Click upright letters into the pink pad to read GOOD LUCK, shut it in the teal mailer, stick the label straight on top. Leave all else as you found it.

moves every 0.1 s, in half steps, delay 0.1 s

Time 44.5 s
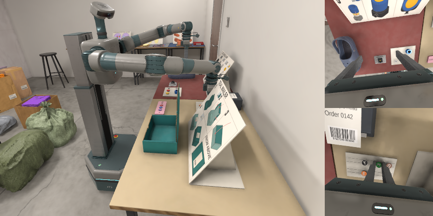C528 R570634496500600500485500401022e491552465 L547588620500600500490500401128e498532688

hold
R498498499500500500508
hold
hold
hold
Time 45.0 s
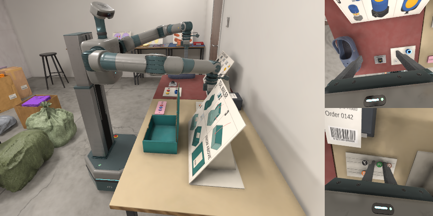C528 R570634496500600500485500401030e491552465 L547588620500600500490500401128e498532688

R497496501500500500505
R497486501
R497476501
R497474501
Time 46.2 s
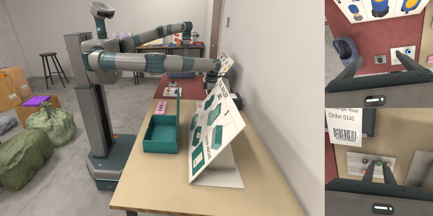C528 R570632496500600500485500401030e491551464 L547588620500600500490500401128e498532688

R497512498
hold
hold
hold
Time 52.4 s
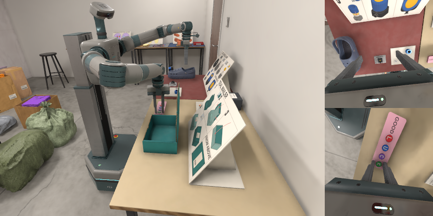C528 R492635493500600500600500509032e450550422 L547588620500600500490500401128e498532688

hold
R499496502
R499490502
R499484502
R498482503
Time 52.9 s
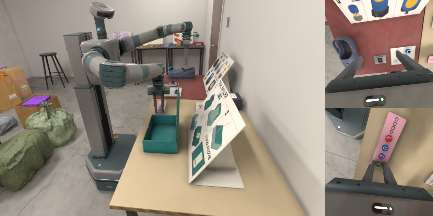C528 R493634493500600500600500509030e451550422 L547588620500600500490500401128e498532688

hold
hold
hold
hold
R499498502500500500471
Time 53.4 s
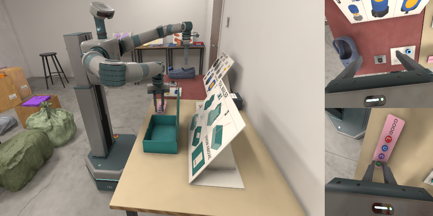C528 R493632494500600500600500509030e451549422 L547588620500600500490500401128e498532688

hold
hold
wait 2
R497506501
R497516501
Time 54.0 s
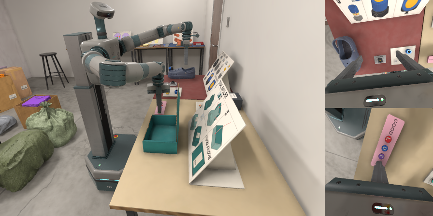C528 R493632494500600500600500509000e451549422 L547588620500600500490500401128e498532688

R497522501
R497524501
R497522501
hold
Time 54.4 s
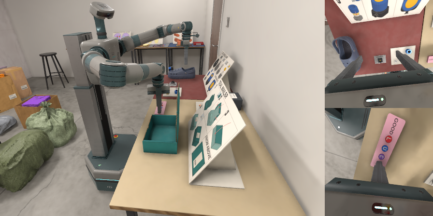C528 R493634494500600500600500509000e451550422 L547588620500600500490500401128e498532688

hold
hold
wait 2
R497504498
R498486499502502501540
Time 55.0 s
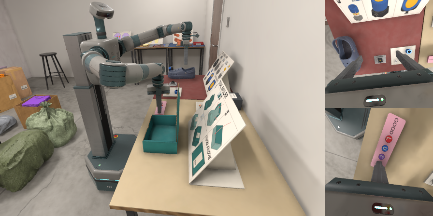C528 R493634494500600500600500509000e451550422 L547588620500600500490500401128e498532688

R499458516500512500540e508474505
R502434539501522498540
R503448568501528498538
R505482583500528500500
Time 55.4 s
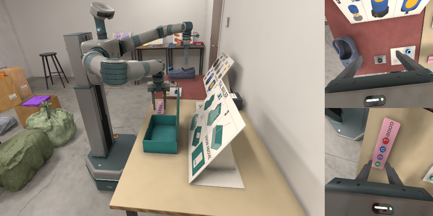C528 R493627498500600500600500500079e454546424 L547588620500600500490500401128e498533688

R506508577500524500500
R506514558500518500500
R502510534
hold
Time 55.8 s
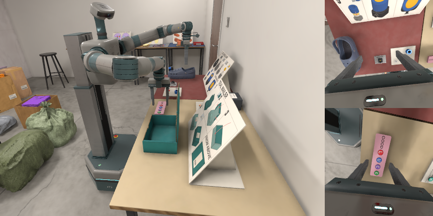C528 R494629508500600500599500489078e463546431 L547588620500600500490500401128e498532688

R497502505
hold
hold
hold
hold
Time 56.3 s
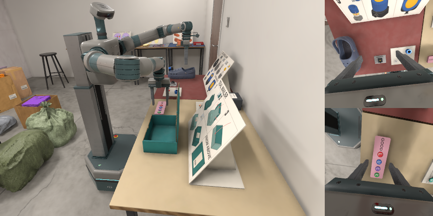C528 R494629509500600500599500488078e464547431 L547588620500600500490500401128e498532688

R498514499500502500497
R498528499500502500496
R498540499e509518508
R500542500500502500494
R500532500
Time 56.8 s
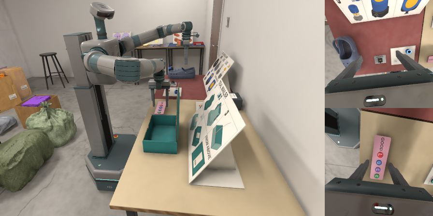C528 R494632509500600500599500488074e464549431 L547588620500600500490500401128e498533688

R497520501
hold
R497502501
hold
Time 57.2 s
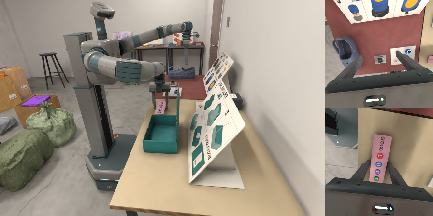C528 R494637509500600500599500487068e465550431 L547588620500600500490500401128e498533688

R499498502500500500482
hold
hold
hold
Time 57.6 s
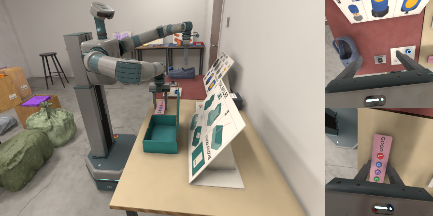C528 R494637509500600500599500487058e465550432 L547588620500600500490500401128e498533688

R498498499
R498498499500500500492
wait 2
R497478501
R497454493
R494424461
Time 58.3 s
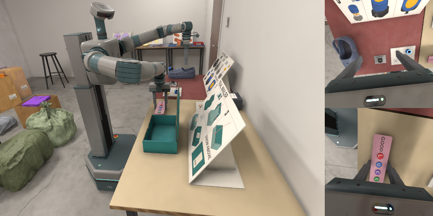C528 R494635509500600500599500487058e464549431 L547588620500600500490500401128e498533688

R487406422500498500500
R484400382e386460429
R482406359e368470425
R483428341e358492426
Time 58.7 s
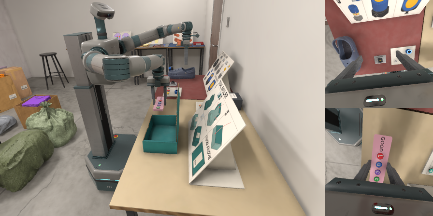C528 R493620494500600501599500488058e449543421 L547588620500600500490500401128e498532688

R485452331e360508437
R487474325
R489490321
R489498321
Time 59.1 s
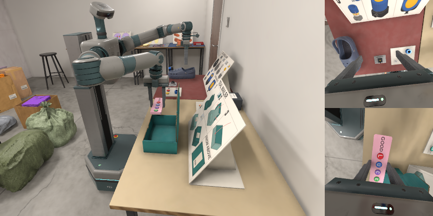C528 R491614468500600501599500488058e426546411 L547588620500600500490500401128e498532688

R489500321
R490500334
R490500353
R492498387
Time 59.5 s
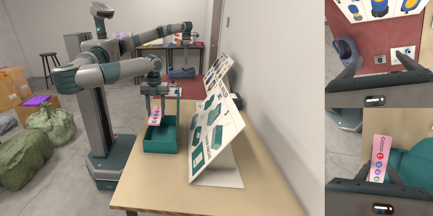C528 R490614441500600502599500488058e411550408 L547588619500600500490500401128e498532688

R495496421
R497498456
hold
hold
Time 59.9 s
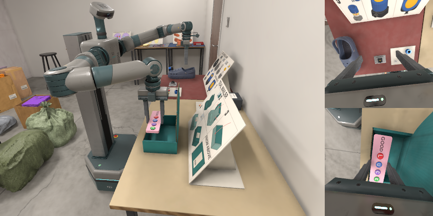C528 R489614431500600501599500488058e407551407 L547588619500600500490500401128e498532688

R498500499
hold
hold
hold
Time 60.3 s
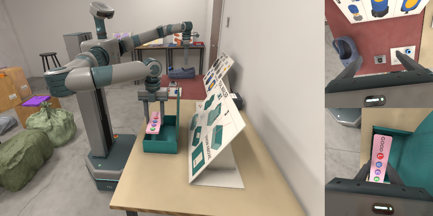C528 R489615431500600500599500488058e407551407 L547588619500600500490500401128e498532688

hold
R511510502
R522528502
R528560501e530498505
R525586501
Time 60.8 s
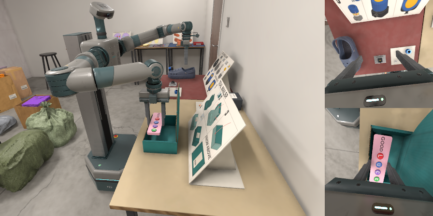C528 R492619431499600500599501488058e410551408 L547588620500600500490500401128e498532688

R516590501
R506578501
R500556500
R499538502
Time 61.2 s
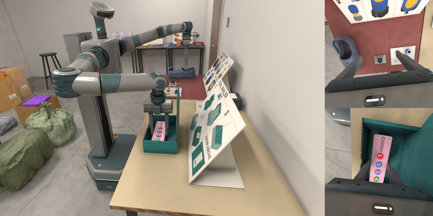C528 R494631430499600500599501488058e412552408 L547588619500600500490500401128e498532688

R499526502
R501518503
R499510502
hold
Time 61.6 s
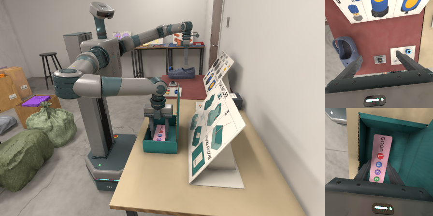C528 R494636431500600500599500488058e413554408 L547588619500600500490500401128e498532688

hold
hold
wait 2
R499498502500500500510
R499498502500500500507
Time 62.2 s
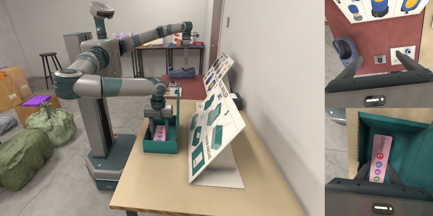C528 R494636430500600500599500488058e413554408 L547588619500600500490500401128e498532688

hold
hold
R498490503
R498476503
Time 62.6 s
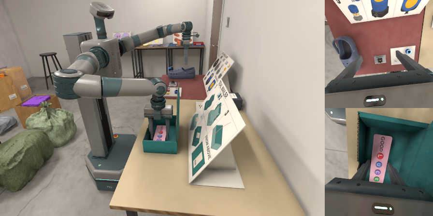C528 R494636430500600500599500488065e413554408 L547588619500600500490500401128e498532688

R501446503
R504410505
R496382500498500499487
R474370489
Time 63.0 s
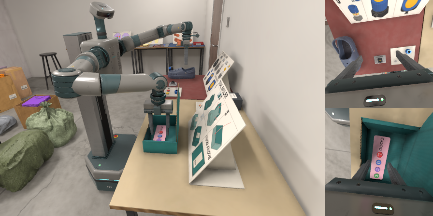C528 R495625431500600500599500488051e412552408 L547588619500600500490500401128e498532688

R452378475500500500487
R437400468
R439426469500500500496
R452450475
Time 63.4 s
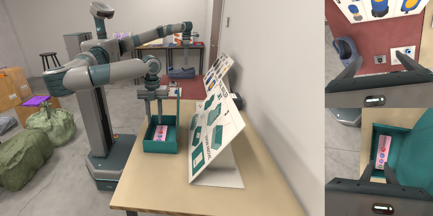C528 R487609426501600500599499488034e404551407 L547588619500600500490500401128e498532688

R467468484499500502500
hold
hold
R496496500
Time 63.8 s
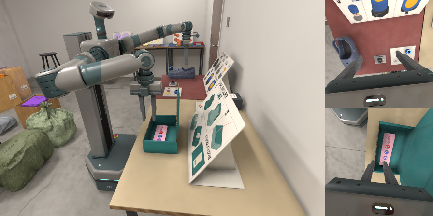C528 R483605424501600500599499488034e401552407 L547588620500600500490500401128e498532688

hold
hold
hold
B499497499
B498490496
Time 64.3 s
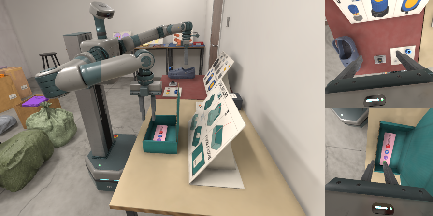C528 R483605424500600500599500488034e400552407 L547588619500600500490500401128e498532688

B496479491
B493467486
B491456482
B489448478
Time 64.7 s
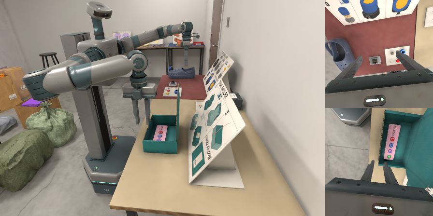C528 R474605409500600499599500484034e390552394 L545588602500600500486500401128e498532671

B487441475
B485437473
B485434472
B485433472
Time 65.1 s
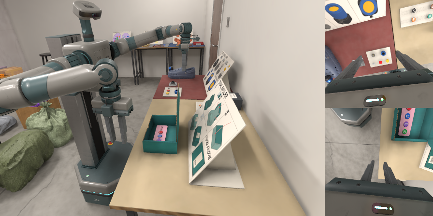C528 R451605377500600500597500476034e367552369 L537588564500600500478500402128e496532637

B485434472
B486438473
B488444476
B490451479
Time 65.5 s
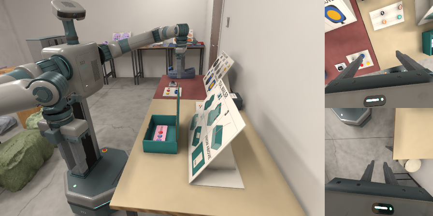C528 R430605349500600500595500470034e348552351 L528588530500600500472500404128e493532611

B491460483
B493470487
B496481492
hold
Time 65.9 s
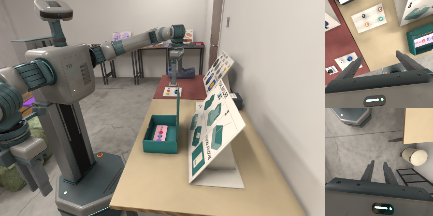C528 R413605332500600500594500465034e330551335 L520588508500600501467500406128e488532586

hold
hold
hold
hold
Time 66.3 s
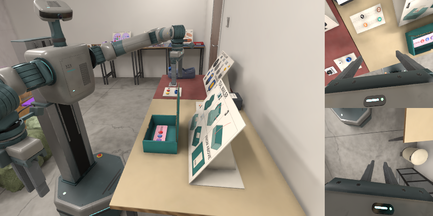C528 R414604333500600500594500465034e330551334 L521589508500600500467500405128e488532586

hold
hold
hold
hold
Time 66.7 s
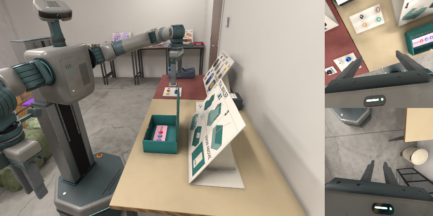C528 R413605332500600500594500465034e329552334 L520588507500600500467500406128e489532586

R498500503 L498502503
R497510501e503512499 L497510501e502514497
R497524501e504526500 L497524501e502526497
R499538502e506538499 L499540502e502542497
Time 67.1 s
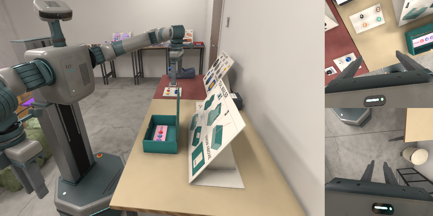C528 R413607332500600500594500465034e329553334 L520590508500600500467500406128e489534586

R501552503e504546500 L501554503e502552497
R501558503e503552499 L500562504e502560497
R498562503e503558499 L498562503e501562498
R498558503e503560499 L498560503e502562497
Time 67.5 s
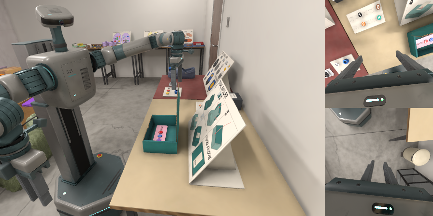C528 R414616332500600500594500465034e329561334 L521599508500600500467500406128e489542586

R498556503e503558499 L499556502e502560497
R499552502e506554499 L499554502e502556497
R499550502e506550499 L499552502e502554497
R499544502e506548499 L499546502e500550496
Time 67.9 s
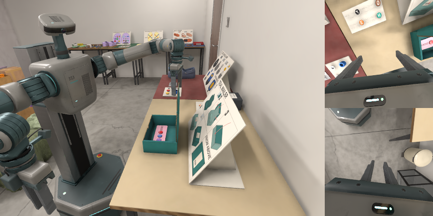C528 R413624332500600500594500465034e329570334 L521608508500600500467500406128e489551586

R499550502e506552499 L498552503e502556497
R499550502e504552500 L498552503e502554497
R499548502e506550499 L498548503e502552497
R499544502e504546500 L499544502e500548496
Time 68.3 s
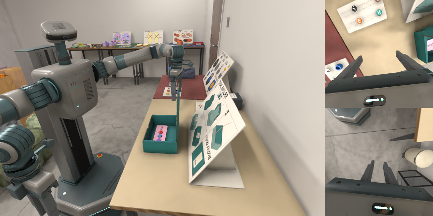C528 R413632332500600500594500465034e329576334 L520615508500600500467500406128e489557586

R498548503e504550500 L499548502e500552496
R498554503e504556500 L499556502e500558496
R499558502e506562499 L499560502e502564497
R499556502e506560499 L499558502e502562497
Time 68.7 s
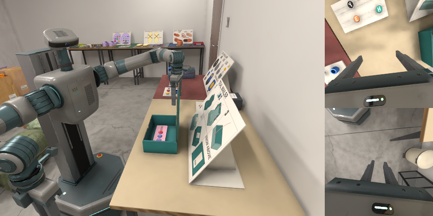C528 R413641332500600500594500465034e329586334 L520624508500600500467500406128e489567586

R499552502e506556499 L499552502e502558497
R499542502e506550499 L498544503e500550496
R499530502e506542499 L498532503e500540496
hold
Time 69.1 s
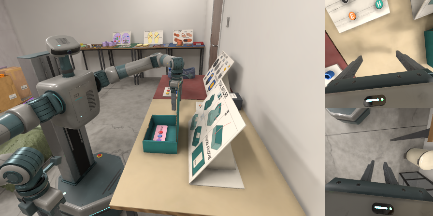C528 R413648332500600500594500465034e329594334 L520632508500600500467500406128e489576586

hold
L499500502
hold
hold
R499482502
